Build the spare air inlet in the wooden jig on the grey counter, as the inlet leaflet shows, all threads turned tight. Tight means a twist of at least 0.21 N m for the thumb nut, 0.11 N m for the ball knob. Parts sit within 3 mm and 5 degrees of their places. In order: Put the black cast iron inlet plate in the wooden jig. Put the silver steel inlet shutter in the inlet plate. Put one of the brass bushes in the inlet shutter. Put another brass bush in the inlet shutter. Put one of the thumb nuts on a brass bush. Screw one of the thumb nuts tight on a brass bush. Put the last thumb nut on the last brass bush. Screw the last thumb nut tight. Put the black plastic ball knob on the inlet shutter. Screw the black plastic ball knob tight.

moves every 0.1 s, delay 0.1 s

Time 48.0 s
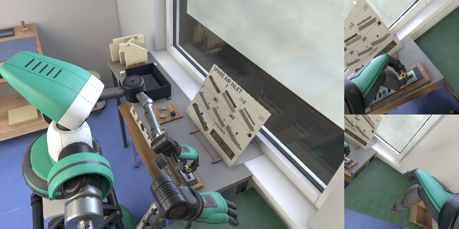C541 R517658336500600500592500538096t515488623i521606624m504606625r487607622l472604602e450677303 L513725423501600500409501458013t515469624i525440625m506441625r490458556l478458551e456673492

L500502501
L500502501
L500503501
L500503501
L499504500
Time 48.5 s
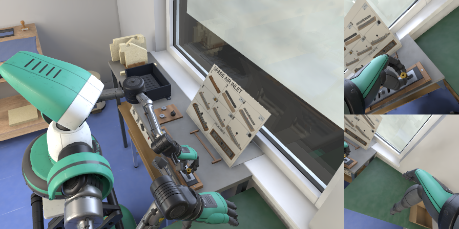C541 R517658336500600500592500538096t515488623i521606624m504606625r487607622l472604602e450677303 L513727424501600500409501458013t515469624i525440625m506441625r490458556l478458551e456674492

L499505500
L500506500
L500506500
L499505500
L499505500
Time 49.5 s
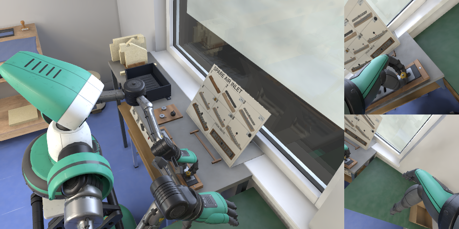C541 R517658336500600500592500538096t515488623i521606624m504606625r487607622l472604602e450677303 L513731424501600500409501458013t515469624i525440625m506441625r490458556l478458551e456678492

hold
hold
hold
L499500500
hold
L499500499
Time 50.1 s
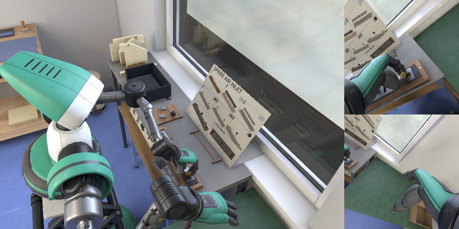C541 R517658336500600500592500538096t515488623i521606624m504606625r487607622l472604602e450677303 L513732424501600500409501458013t515468624i524440625m506441625r490458556l478458551e456680492

L499501499
hold
L499501500
L500500500
hold
hold
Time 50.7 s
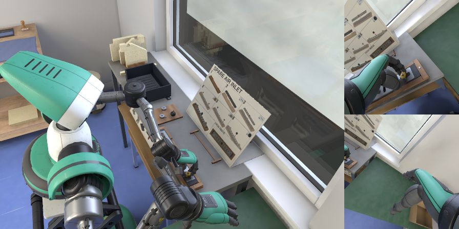C541 R517658336500600500592500538096t515488623i521606624m504606625r487607622l472604602e450677303 L513732424501600500409501458013t515468624i524439625m506441625r490458556l478458551e456680492

L500500501
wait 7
Lt500495499i499503500m500503499
L500500501500501500500t499500500i500501500m500501500
Lt500501500i500499500m500499500
L500498500500500500500t500502500i500498500m500498500
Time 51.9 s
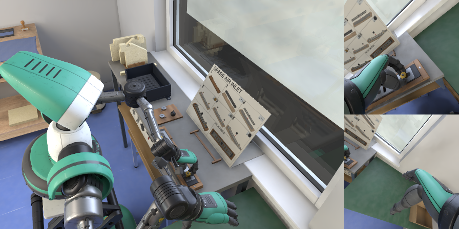C541 R517658336500600500592500538096t515488623i521606624m504606625r487607622l472604602e450677303 L513732424501600500409501458015t515469624i524439626m506440625r490458556l478458551e456680493

L500490500500499500500t500502500i500497500m500497500
L499481502t500499500i500501500m500501500
L495472510t500504500i500496500m500495500r500500501l500500501
L490470522t500507500i500492500m500490500r500501502l501502503
L483479537r500502506l501503504e487490537
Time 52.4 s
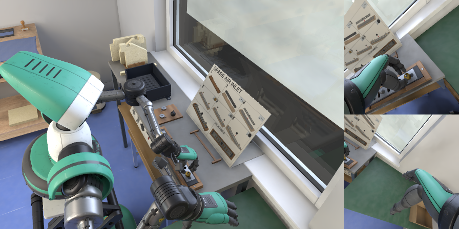C541 R517658335500600500592500538096t515488623i521606624m504606625r487607622l472604602e450677303 L512726425501600500409501458018t515471624i524437626m506438625r490458556l478458551e456678494

L478492549r500501504l500501503e480495548
L476499555t500502500l500501502e474500552
L476500556r500500502l500500502e469502551
L476501555e465502548
L476501555r500500502l500500502e460502546
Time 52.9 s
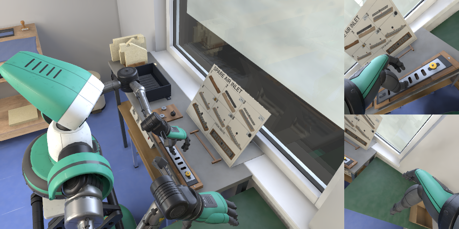C541 R517658336500600500592500538096t515488623i521606624m504606625r487607622l472604602e450677303 L502720448501600500409501458034t515478624i524429626m506428625r490459562l478461556e445676517

L475501555r500500502e455502543
L475500556l500500502e450501540
L475500556r500500502e446502536
L476500555e443502531
L476500554500499501500r500501501l501500501e440502526
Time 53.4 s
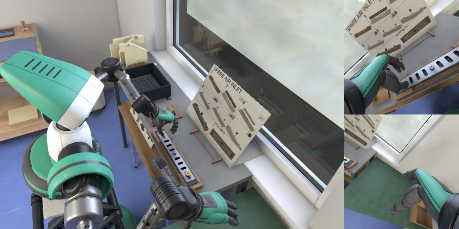C541 R517658336500600500592500538096t515488623i521606624m504606625r487607622l472604602e450677303 L489721478501600500409501458035t515478624i524429626m506428625r490459565l478461559e416677541

L476500555e436500521
L476502555
L476504555
L477505552
L478506549
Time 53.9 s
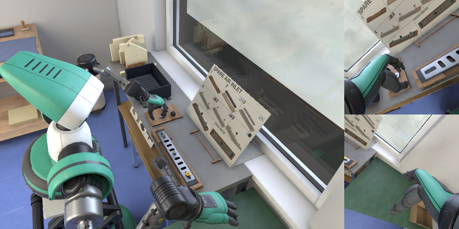C541 R517658336500600500592500538096t515488623i521606624m504606625r487607622l472604602e450677303 L477722506500600499410500457035t515478624i524429626m506428625r490460566l479461559e384678548

L481506542501500500500
L484505535
L489503524
L493502516
L497501509
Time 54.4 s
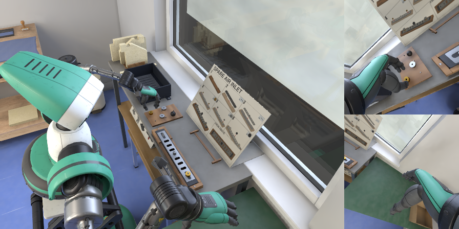C541 R517658336500600500592500538096t515488623i521606624m504606625r487607622l472604602e450677303 L469724523501600500410500457035t515478624i524429626m506428625r490460566l479461559e368678546

L498501505
L499500503
hold
hold
hold
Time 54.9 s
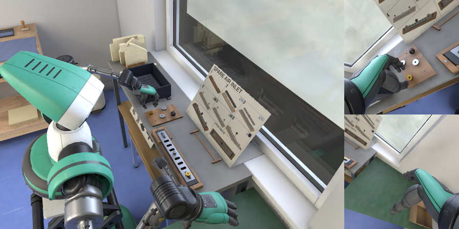C541 R517658336500600500592500538096t515488623i521606624m504606625r487607622l472604602e450677303 L468724525500600500410500457035t515478624i524429626m506428625r490460566l479461559e366678546

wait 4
L500499499
hold
hold
L500500500
hold
L500505500
L501514500500500501500
L501521499
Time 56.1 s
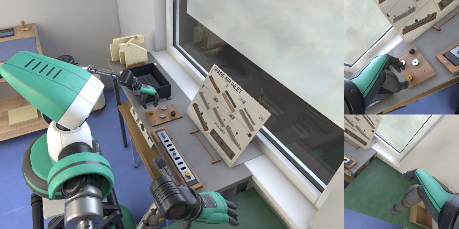C541 R517658336500600500592500538096t515488623i521606624m504606625r487607622l472604602e450677303 L468726525500600500410500457035t515478624i524429626m506428625r490460566l479461559e366678546

L501523499
L500520500t500495500i500506500m501505500
L500515500
L500509500t500495500i500506500m500505500
Lt500495500i500506500m500506500
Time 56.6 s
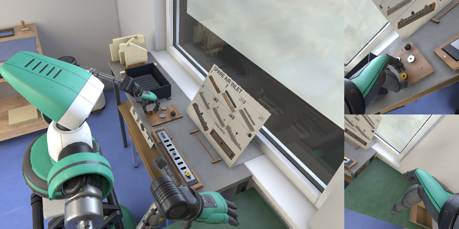C541 R517658336500600500592500538096t515488623i521606624m504606625r487607622l472604602e450677303 L469735525500600500410500457026t515474624i524434626m507432625r490460566l479461559e367680546

L500501500t500495500i500506500m500505500
Lt500495500i499506500m500506500
Lt500495500i499506500m500506500
Lt500498499i499502499m500501499
Lt501493498i499503498m500502498r500499499l500500499
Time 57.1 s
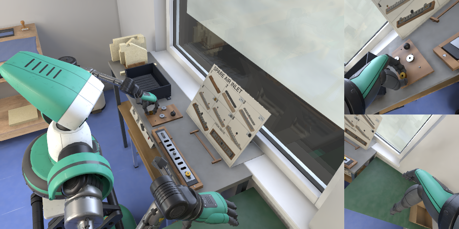C541 R517658336500600500592500538096t515488623i521606624m504606625r487607622l472604602e450677303 L469736525500600500410500457016t515470625i524441626m507439626r490460566l479461559e367680546

Lt501488496i499504498m499504497r500500497l500500497
Lt501488497i499505499
L500498500i499506499m500506498r500500497
L500491500r500500497l501499498
L500481500i499506498l501499498
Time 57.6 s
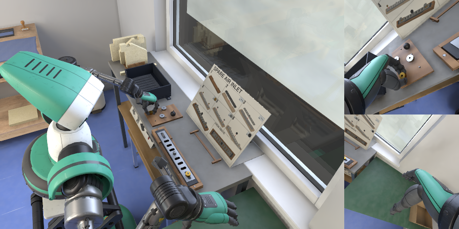C541 R517658336500600500592500538096t515488623i521606624m504606625r487607622l472604602e450677303 L469736525500600500410500457014t515468624i523441626m506438625r491460563l479461557e367680546

L500468497r500500497l500499498
L502461490
L508467473r499500497l500500498
L514479456e539496508
L518490445m499505498r500499498l500499498e553497507
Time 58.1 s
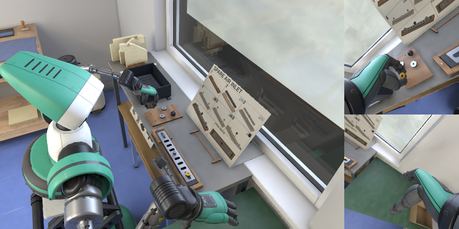C541 R517658336500600500592500538096t515488623i521606624m504606625r487607622l472604602e450677303 L470722521500600500410500457014t515469624i523442626m507439625r490460559l479459554e370678547

L519494443500500500500e559495503
L518497443
L518496444i500505498r499499499l500499499
L517497446
L516499451e556496483
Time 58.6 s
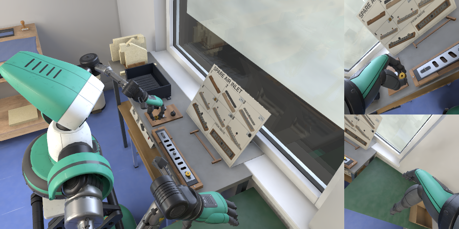C541 R517658336500600500592500538096t515488623i521606624m504606625r487607622l472604602e450677303 L479718493500600500410500457014t515469624i524442625m506439625r490459557l478458552e400677547

L513507468t500489497i499504499r500498499
L511514486500500499500
L506516500
L503511504
L501507504
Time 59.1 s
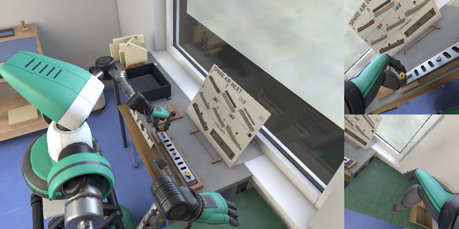C541 R517658335500600500592500538096t515488623i521606624m504606625r487607622l472604602e450677303 L485722479500600501410500457013t514468624i524442626m506439625r490457555l478458551e417677541

L501504503
hold
hold
L500500500
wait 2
L500500499
L501502499
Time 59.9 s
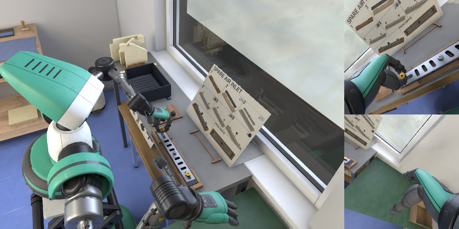C541 R517658336500600500592500538096t515488623i521606624m504606625r487607622l472604602e450677303 L486725480500600500410500457013t514468624i524442626m506439625r490457555l478458551e416679541

L501503499
L501503501
L500502501
L500502502
L500502501
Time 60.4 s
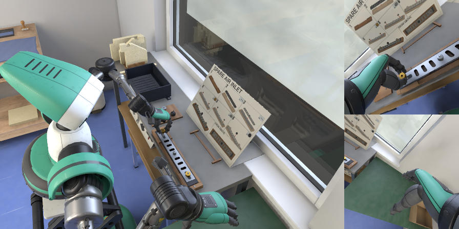C541 R517658336500600500592500538096t515488623i521606624m504606625r487607622l472604602e450677303 L486726480500600500410500457013t514468624i524442626m506439625r490457555l478458551e416679541

L500503502
L500503501
L500503500
L500504500
L500505500
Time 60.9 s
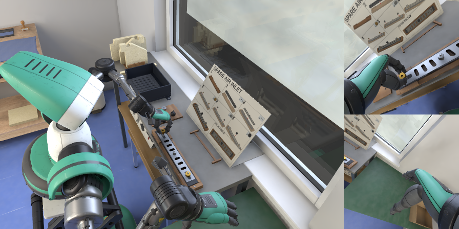C541 R517658336500600500592500538096t515488623i521606624m504606625r487607622l472604602e450677303 L486727481500600500410500457013t514468624i524442626m506439625r490457555l478458551e416680542

L500505500
L499506500
L499506500t502489497i499505498
L500505500
L500504500
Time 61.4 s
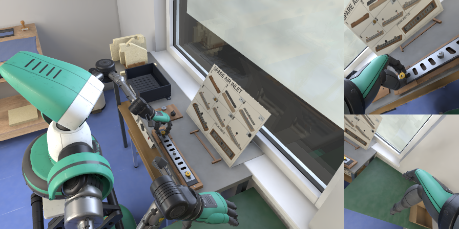C541 R517658336500600500592500538096t515488623i521606624m504606625r487607622l472604602e450677303 L486730481500600500410500457013t514468624i524442625m506439625r490457555l478458551e415681542

L500504500
L500503500
L500502500
L500502500
hold
L500500500
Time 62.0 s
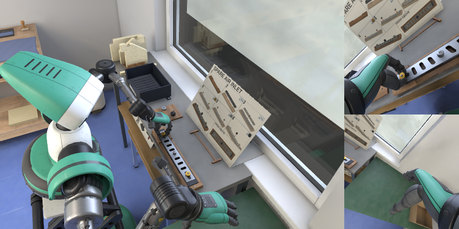C541 R517658336500600500592500538096t515488623i521606624m504606625r487607622l472604602e450677303 L486732481500600500410500457013t515468624i524442625m506439625r490457555l478458551e415682542

hold
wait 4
L499500500
hold
hold
L499501499
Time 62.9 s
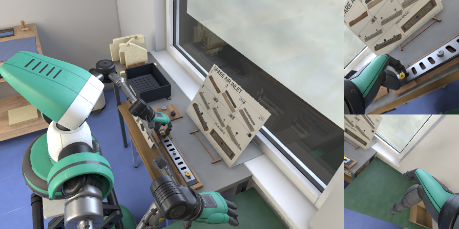C541 R517658336500600500592500538096t515488623i521606624m504606625r487607622l472604602e450677303 L486732481500600500410500457013t515468624i524442625m506439625r490457555l478458551e415682542

hold
L499502500
L500502500
hold
hold
L501502501
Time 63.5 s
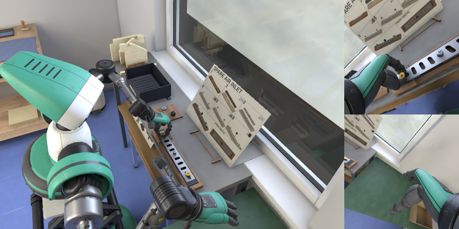C541 R517658336500600500592500538096t515488623i521606624m504606625r487607622l472604602e450677303 L486732481500600500410500457013t515468624i524441625m506438625r490457555l478458551e415682542

hold
hold
hold
L500500500
hold
hold
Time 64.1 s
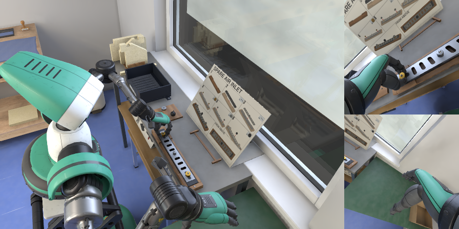C541 R517658336500600500592500538096t515488623i521606624m504606625r487607622l472604602e450677303 L486732481500600500410500457013t515468624i524441625m506438625r490457555l478458551e415682541

hold
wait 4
L500501500500501500500t501493498i499504499m500504498
Lt500498500i500501500m500501500
Lt500501500i500499500m500499500
L500499501500499500500t500502500i500499500m500499500
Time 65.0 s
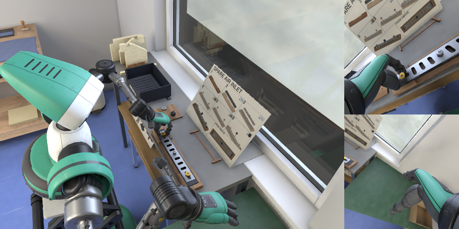C541 R517658336500600500592500538096t515488623i521606624m504606625r487607622l472604602e450677303 L486732481500600500409500458014t515468624i524441626m506437626r490457555l478458551e415682542

L500492501500498500500t500503500i500498500m500498500
L500482502500496500500t500499500i500501500m500501500
L499472510500494500500t500502500i500497500m500497500
L498469522500492500500t500508500i500490500m500492500r500501502l500500502
L497479539500492500500t500509500i500488500m500491500r500502506l501502504
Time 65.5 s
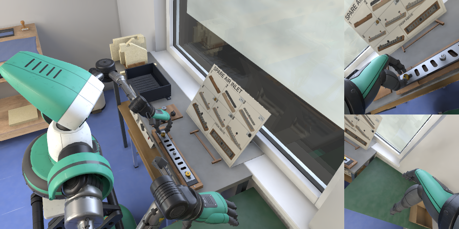C541 R517658336500600500592500538096t515488623i521606624m504606625r487607622l472604602e450677303 L486726482500600500412500453017t515470624i524439626m506436626r490457555l478458551e415680542

L497492552500493500500r500502504l501503506
L496501557500493500500i499496500r500501506l500502503e458499512
L497504555500493500500r500501505l500500502e462498509
L497506546500494500500l500500502
L498509537500494500500
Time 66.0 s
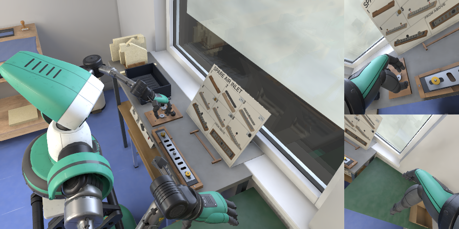C541 R517658336500600500592500538096t515488623i521606624m504606625r487607622l472604602e450677303 L485721506500600500418500442036t515479624i524427626m506427626r490460563l478460556e399678547

L499507525501495500500r500500501
L499506516r500500501l500500501
L499503509500499500500
L499502505500499500500l501500501
hold
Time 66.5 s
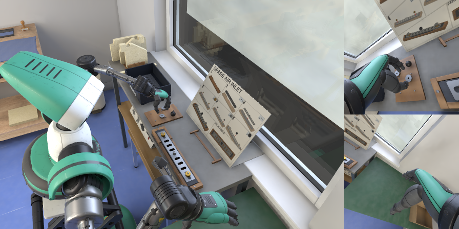C541 R517658336500600500592500538096t515488623i521606624m504606625r487607622l472604602e450677303 L484725518500600500422500437037t515479624i523427626m506427626r490460566l478460559e391679548

L500500501
Ll500501501
hold
L500500500
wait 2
L500509500
L499518499
L499523499
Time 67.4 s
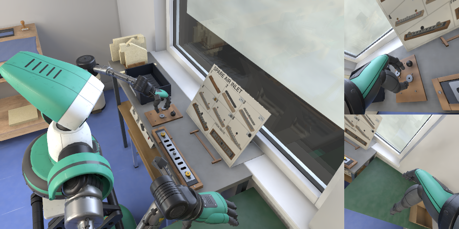C541 R517658336500600500592500538096t515488623i521606624m504606625r487607622l472604602e450677303 L484726519500600500423500437037t515479624i523427626m506427626r490460566l479461560e391680548

L499521500t500497500i500504500m500504500
L500518500t500495500i500506500m500506500
L500513500i500506500
L500507500t500496500i500506500m500506500
Lt500496500i500506500m500506500
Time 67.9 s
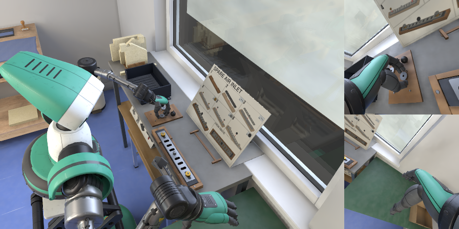C541 R517658336500600500592500538096t515488623i521606624m504606625r487607622l472604602e450677303 L484736519500600500423500437027t515475624i523432626m506432626r490460566l479461560e391683548

Lt500496500i500506499m500506499
Lt500499500i500502499m500502499
Lt500495499i500503499m500503498r500500499l500500499
Lt501489497i500504499m500505498r500500497l501500497
Lt501491497m500505498
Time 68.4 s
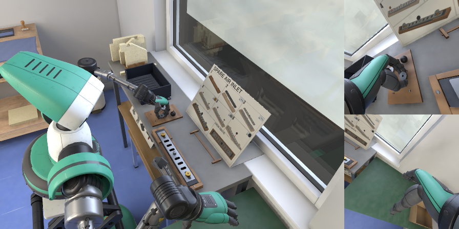C541 R517658336500600500592500538096t515488623i521606624m504606625r487607622l472604602e450677303 L484736519500600500423500437022t515473625i524437625m506436626r490460566l478461560e391683548

L500496499t501491498i499505499m500506498r500500497l501499497
L500488499t500492498r500500497l501499497
L500476498
L500464497t500491498r500500497l500500498
L504463485r500500497l500500498e515487498
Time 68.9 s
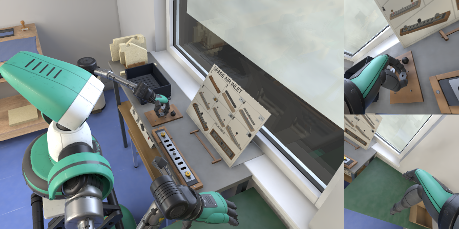C541 R517658336500600500592500538096t515488623i521606624m504606625r487607622l472604602e450677303 L484732518500600500423500437020t515472624i523438625m506437625r490460561l479460555e391682548

L509471468e530489496
L514484453t500490498r500499498l500499498e544492492
L516494446t500491498
L516497445t500489498r500499498
L515498445t500488497i500505499m500507498r499499499l500499499
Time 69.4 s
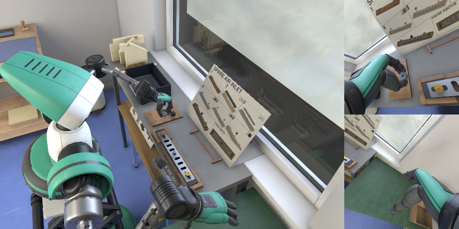C541 R517658336500600500592500538096t515488623i521606624m504606625r487607622l472604602e450677303 L489720499500600500423500437020t515472624i523438625m506437625r490459558l479459552e412678543

L515498445t501487496i499506498e551497474
L516498444r500499499l500499499e550496470
L516498444m499508497r500498499e547496466
L516499444e545498461
L516497444499500499500e540490459
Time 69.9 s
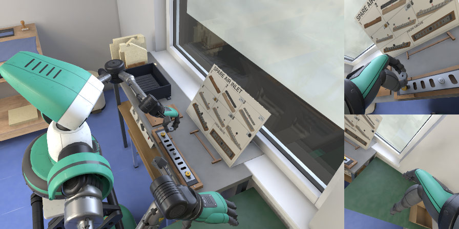C541 R517658336500600500592500538096t515488623i521606624m504606625r487607622l472604602e450677303 L496719474500600500423500437019t515472624i523438625m506437626r490458556l478458551e432677531

L515498445e535484457
L515498445e531480454
L515498445e527481452
L515499445e524488450
L515497445
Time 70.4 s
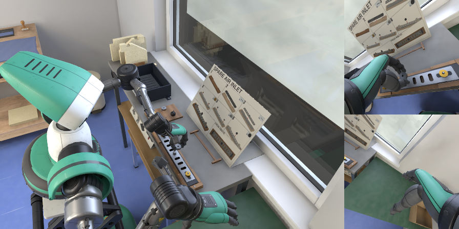C541 R517658336500600500592500538096t515488623i521606624m504606625r487607622l472604602e450677303 L504719447500600500423500436019t515472624i523438625m506437626r490457556l478458551e449669509

L515498447
L514498450
L512504463
L508513481
L505517497
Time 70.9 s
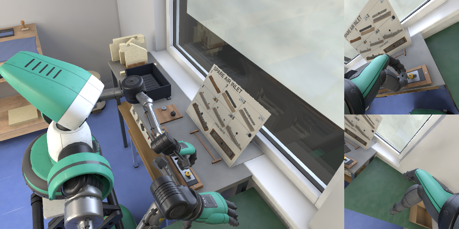C541 R517658335500600500592500538096t515488623i521606624m504606625r487607622l472604602e450677303 L512719421500600500423500436019t515472624i523438625m506437626r490457556l478458551e457670483

L502514505t500489497i500504499m500507497e500503503
L501508506t499491498i500503499m501506497e500502504
L500504504e500505504
L500502502e501507502
hold
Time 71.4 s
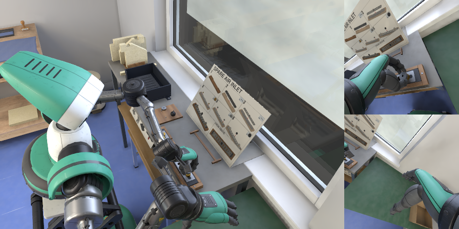C541 R517658336500600500592500538096t515488623i521606624m504606625r487607622l472604602e450677303 L513725422501600500423500436020t515472624i524438625m507437625r490457556l478458551e457672484

hold
hold
hold
hold
L501501501t501490498
L502502502
